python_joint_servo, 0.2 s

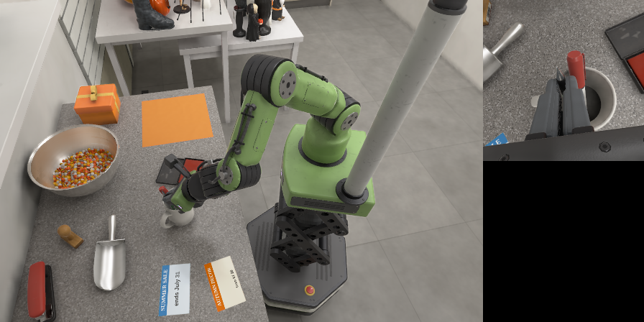R joints -43 45 21 105 54 7 -129, 432 262 125, 65 -17 -74, -25 -97 0, 8. Torso joints 307. Camera 176 673 834, 9 -62 -78, -99 -16 0
arm.servo_j([-0.743, 0.786, 0.360, 1.837, 0.937, 0.118, -2.258])
arm.gripper.move(0.008)
torso.move(0.307)

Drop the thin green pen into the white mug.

arm.servo_j([-0.748, 0.801, 0.358, 1.841, 0.938, 0.108, -2.243])
arm.gripper.move(0.020)
